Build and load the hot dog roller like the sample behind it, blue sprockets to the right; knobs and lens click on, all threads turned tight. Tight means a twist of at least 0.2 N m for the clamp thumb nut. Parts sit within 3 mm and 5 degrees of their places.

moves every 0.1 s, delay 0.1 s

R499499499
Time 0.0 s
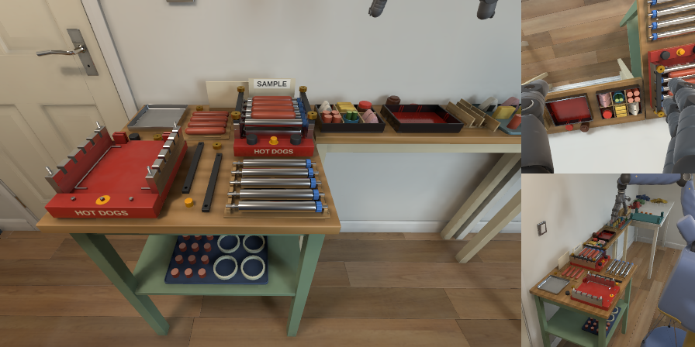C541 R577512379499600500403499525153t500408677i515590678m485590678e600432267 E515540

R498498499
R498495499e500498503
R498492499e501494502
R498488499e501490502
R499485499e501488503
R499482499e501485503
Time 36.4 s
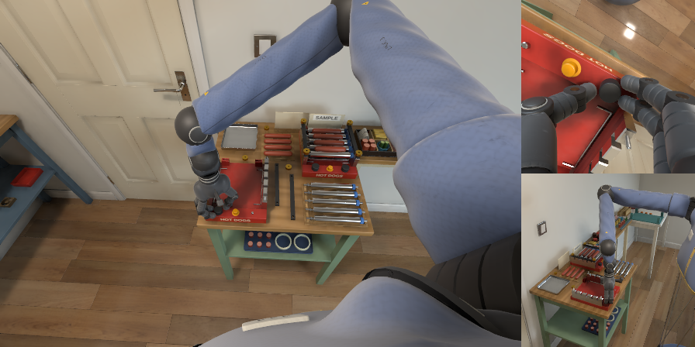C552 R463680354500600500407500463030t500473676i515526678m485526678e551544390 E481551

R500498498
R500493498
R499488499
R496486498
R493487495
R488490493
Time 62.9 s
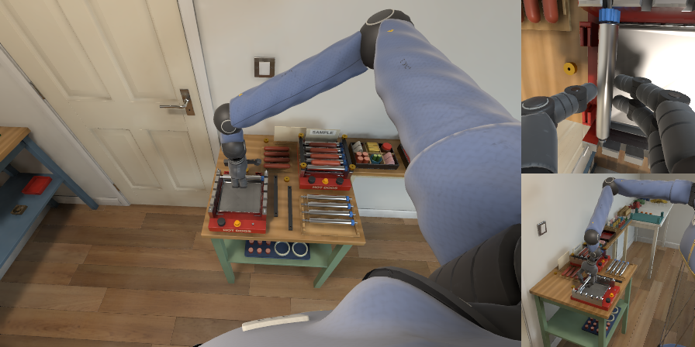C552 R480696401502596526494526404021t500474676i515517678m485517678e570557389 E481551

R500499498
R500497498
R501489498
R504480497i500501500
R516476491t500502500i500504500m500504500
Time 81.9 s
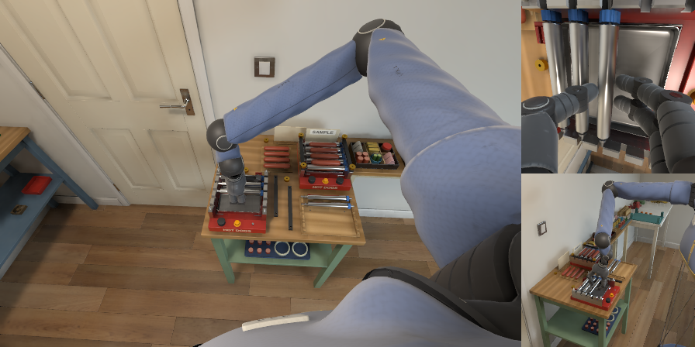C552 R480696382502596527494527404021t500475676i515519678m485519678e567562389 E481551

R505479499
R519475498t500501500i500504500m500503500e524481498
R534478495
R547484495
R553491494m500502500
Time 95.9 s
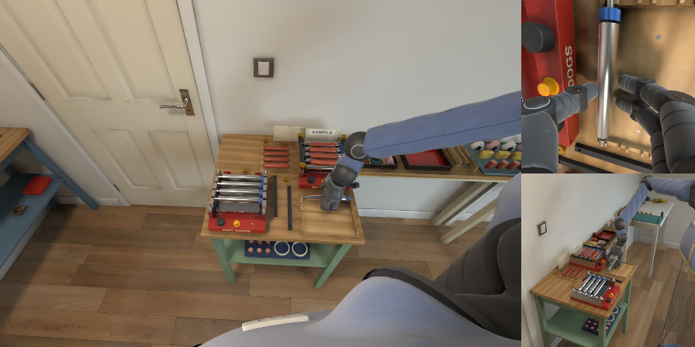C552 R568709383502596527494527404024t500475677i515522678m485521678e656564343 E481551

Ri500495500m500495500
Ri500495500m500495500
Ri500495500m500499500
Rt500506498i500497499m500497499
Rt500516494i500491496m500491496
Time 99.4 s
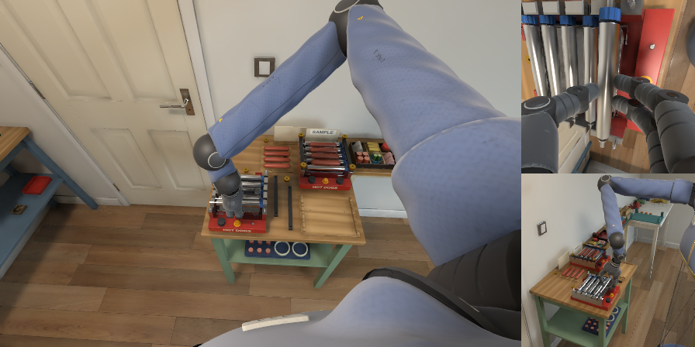C552 R479689364502595530494530405016t500477676i515515678m485515678e552550390 E481551

R497509498499500499500
R498511498
R499510499
R500510499
R500508499
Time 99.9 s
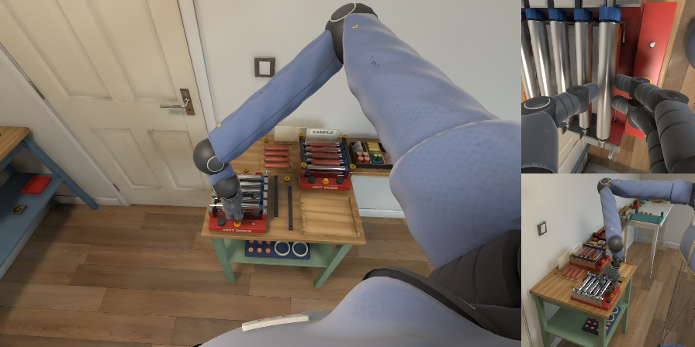C552 R478694364503596529494529405016t500477676i515515678m485515678e551554390 E481551

R499505498
hold
Rt500523491i500482492
hold
Rt500517493i500486494m500486494
R500499499t500506498i500495498m500495498
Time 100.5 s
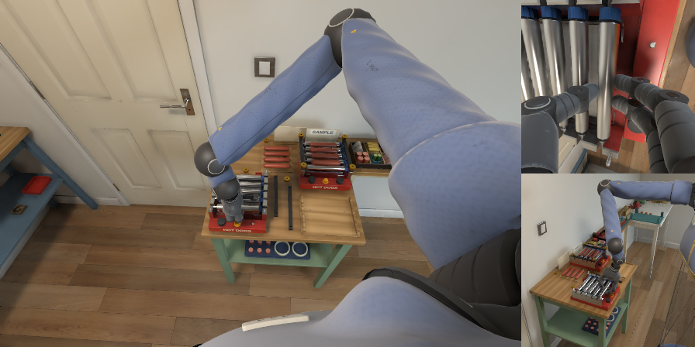C552 R478696364502596529494529405016t500477676i515515678m485515678e551557390 E481551

Rt500499500i500501500m500501500
Rt500498500i500502500m500502500
Rt500497500i500502500m500502500
hold
R500498499
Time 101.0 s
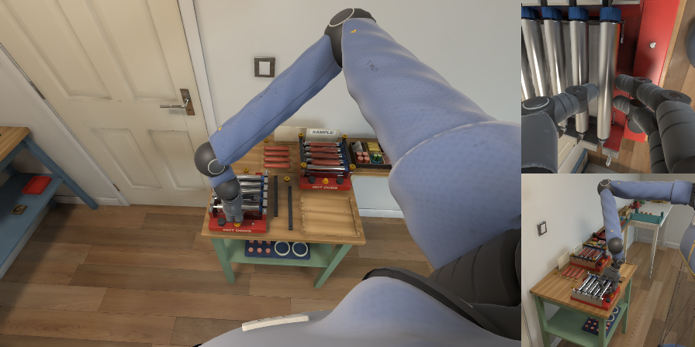C552 R478696364502596529494529405021t500476676i515518678m485518678e551557391 E481551

R500491499
R501484500499500500500t500497501
R508480501495500500500t500500501i500504500m500504500
R516479503491500500500t500502500e544483499
R523482506487500501500t500503500e558484497
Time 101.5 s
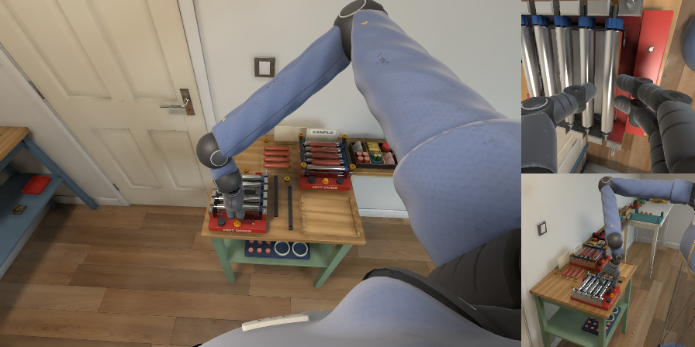C552 R481690364502597525494525403025t500473677i515520678m485520678e556553391 E481551

R524487507486500501500t500502500i500502500m500502500
R521494505487500501500
R515494505489500501500
R511500503492500500500
R507502501495500500500
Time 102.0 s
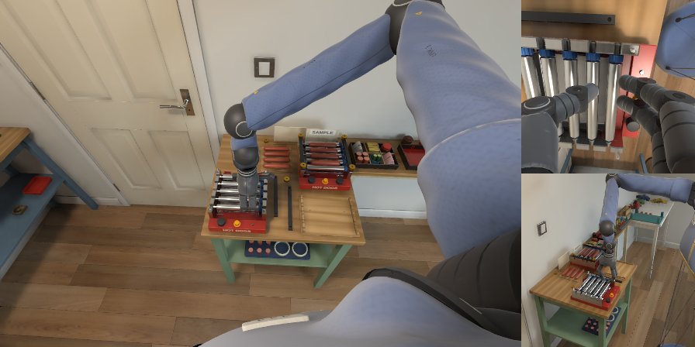C552 R491686367500600503494503400025t500476676i515523678m485523678e580548388 E481551

R503501499
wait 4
R500499499
hold
hold
R500499498
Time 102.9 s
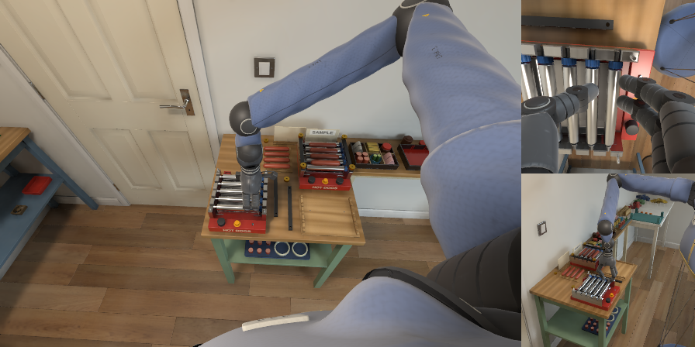C552 R493687367500600500494500400025t500476676i515523678m485523678e584549387 E481551

hold
Rt500499500m500501500
Rt500490504i500510503m500510503
Rt500468507i500531506m500531506
Rt500450504i500551503m500550503
Rt500445497i500552498m500552498
Rt500463494i500539494m500538494
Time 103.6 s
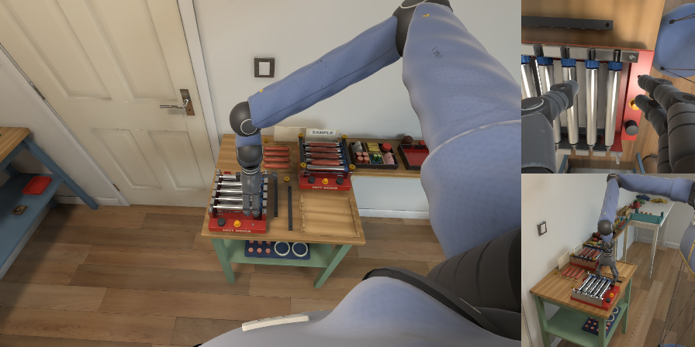C552 R493687367500600500494500400100t500438683i515560684m485560684e584549387 E481551

Rt500478494i500522495m500522495
hold
hold
R500490499500501500500t500504500i500497500m500496500
R503481499500502500500t500513500i500488500m500488500
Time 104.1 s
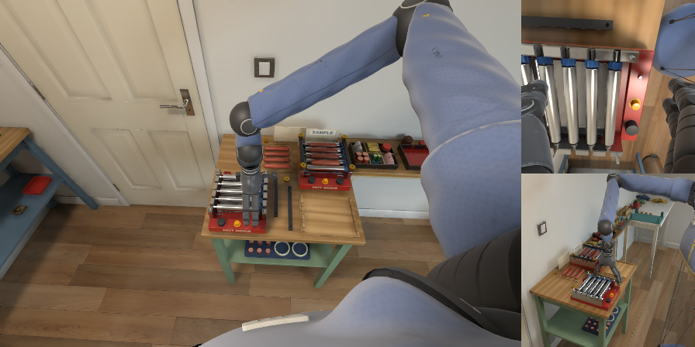C552 R493687367500600500494500400153t500407677i515590678m485590678e584549387 E481551

R511476499499506500500e520484495
R521476498498511500500t500510499i500490499m500490499
R528480498498515500500t500507499i500490499m500490499
R531488497498516500500t500506500i500489500m500489500
R532495498498517500500t500506500i500489500m500488500
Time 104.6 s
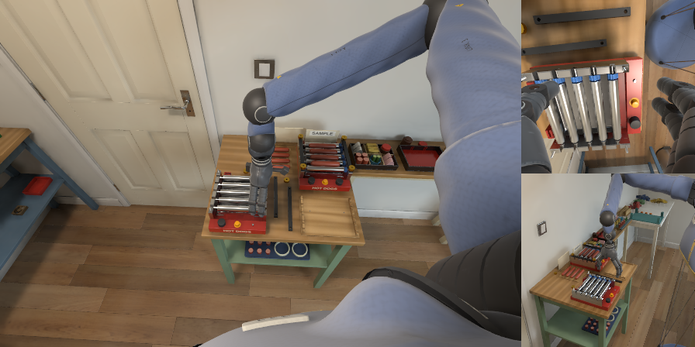C552 R502677367499600498476498403126t500424677i515573678m485572678e596544383 E481551

R532502499498517501500t500507500i500488500m500487500
R532513498498517501500t500507500i500489500m500488500e539510483
R531524498498516501500t500508500i500488500m500488500
R524534498499513500500t500508500i500488500m500488500
R517539498499509500500t500509500i500490500m500495500
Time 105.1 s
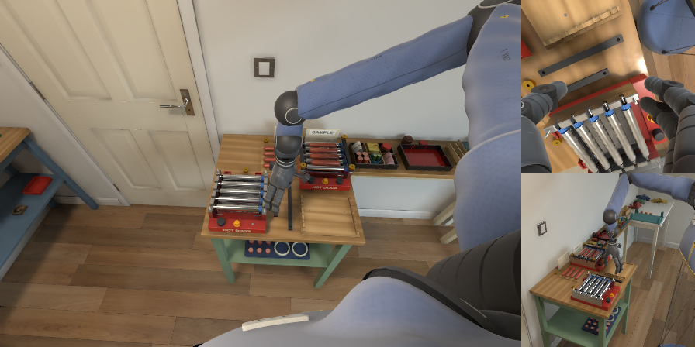C552 R518681367497600495450494413101t500433677i515558678m485556678e616546375 E481551

R509539498500506500500t500509500i500495500m500495500
R504532499t500510500i500497500e502518499
R501523499500501500500t500510500
R500515498t500502500i500495500m500496500
R500506498t500513499i500487499m500487499
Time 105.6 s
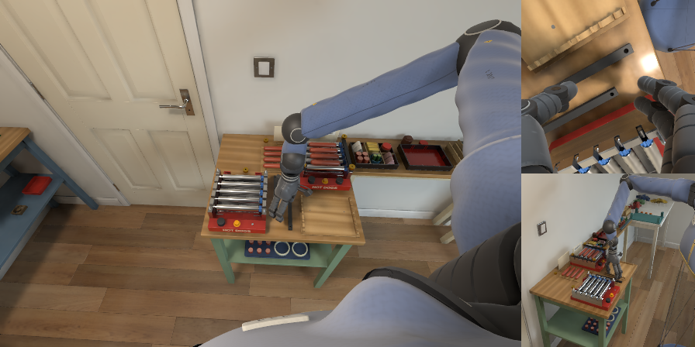C552 R523699366496600494442493419079t500447677i515548678m485548678e618557374 E481551

R500501499t500503500i500498500m500498500
Rt500501500i500504500m500503500
hold
R499499499t500498500
R500503499
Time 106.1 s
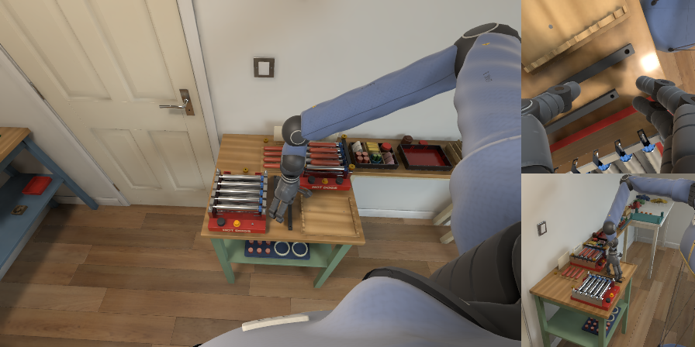C552 R523701367496600494442493419072t500452677i515546678m485546678e617559374 E481551

R500508499
R500510499
R500509499
R500508499
R499507498
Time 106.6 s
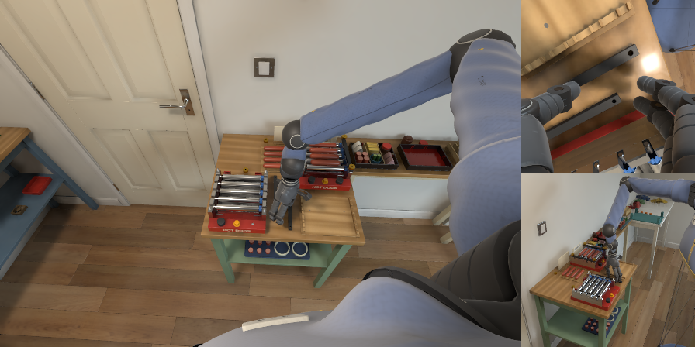C552 R523706367496600494442493419074t500451677i515548678m485547678e617561374 E481551

R499507498
R500506500
R502503504
R504503509500500501500
R508502517t500497501e509498495
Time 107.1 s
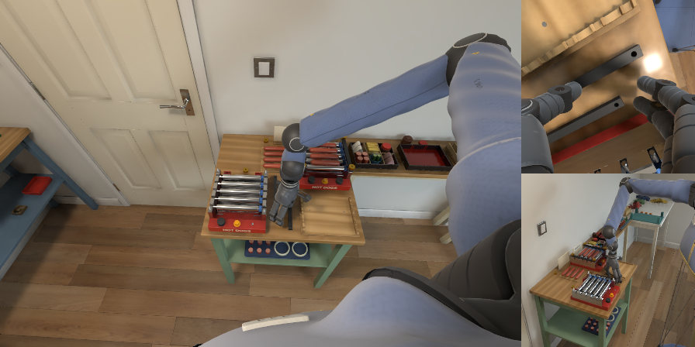C552 R524709368497600495442494419071t500454676i515548678m485547678e616563375 E481551

R511502521e510496495
R509502519t500494501
R507502514t500493501
R504502508t500492501
Rt500491501
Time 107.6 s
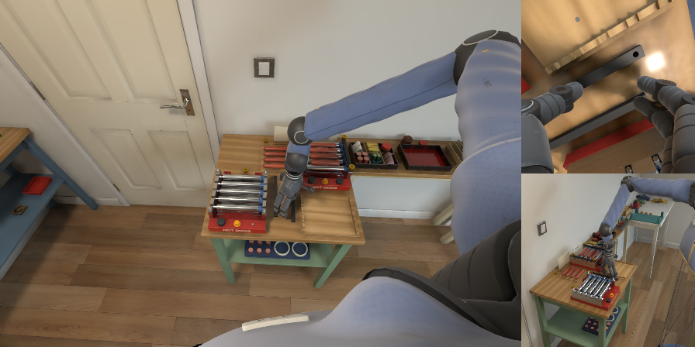C552 R528709377496600495442494419070t500455676i515548678m485547678e619561373 E481551

Rt500491501
hold
Rt500495501
hold
Rt500499501i500497498m500497496
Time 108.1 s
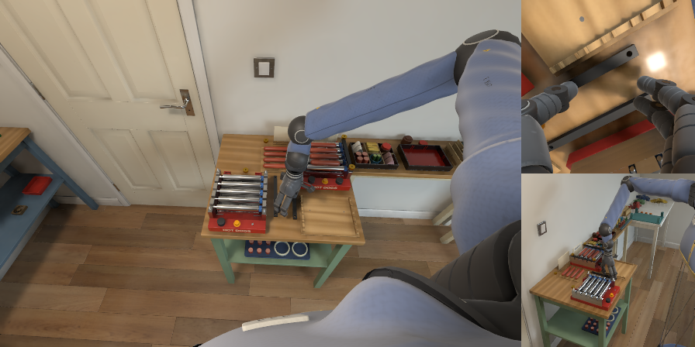C552 R528709378496600496442495419077t500448676i515548678m485547678e620561373 E481551

R500494499498501501500t500509492i500489485m500488483
R500485501499504501500t500512490i500487482m500488483
R503480508500517500500t500512488i500489485m500489487
R508482516501531499500t500513488i500490494m500490496e512494493
R510489522501541498500i500490499m500490499e511498494
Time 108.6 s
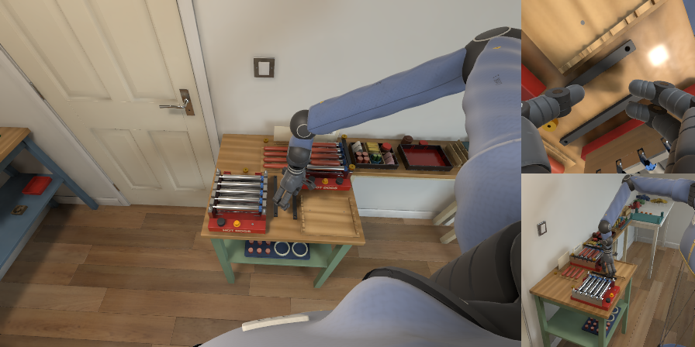C552 R530703380496600496429494430051t500460666i515533660m485533661e622559371 E481551

R510496525501545497500i500489500m500493500e507504496
R510501523501542497500t500504498i500495500m500495500e502507498
R508503520501536497500t500505500i500496500m500496500e500505500
R505504514501527498500t500508500e498504501
R503505509501518498500t500505500e498506501
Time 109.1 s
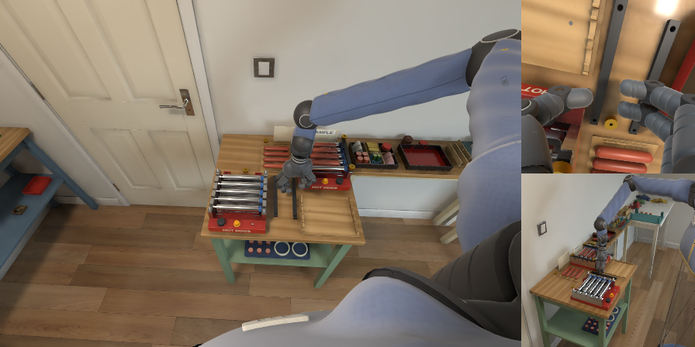C552 R535703392499600499400499496029t500471659i515522660m485522660e625560370 E481551

R502503503501509499500t500504500
R501501500t500500499i500499499m500499499
Rt500503498i500496498m500496498
Rt500500499i500499500m500499500
R499499499t500503499i500498499m500498499
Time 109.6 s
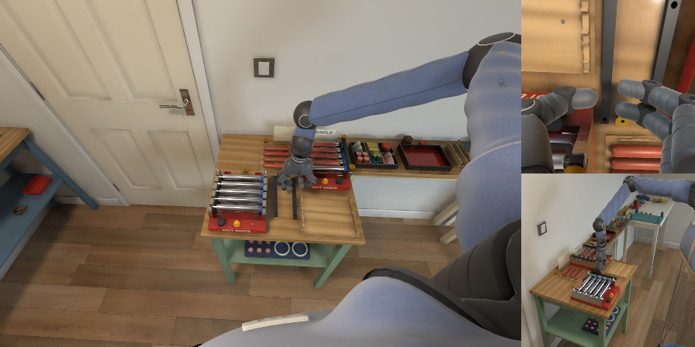C552 R536705394500600500400500508021t500476658i515519659m485520659e624562370 E481551

R499505500t500501501i500502501m500502501
R500512501
R501515502
R501515502
R500512501
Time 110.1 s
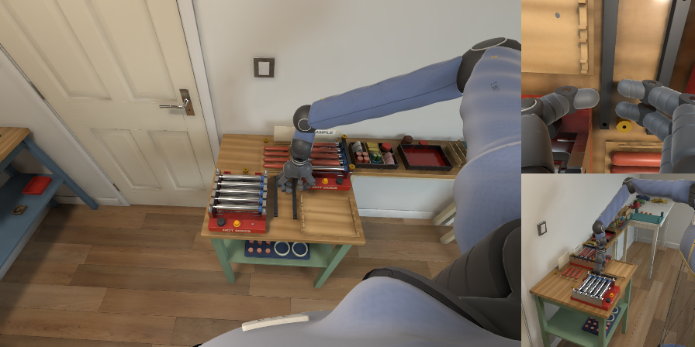C552 R536710395500600500400500508021t500478658i515521660m485521660e623564370 E481551

R499508500
R499506499
R500507498
R500507498e497504501
R500506499e498502501
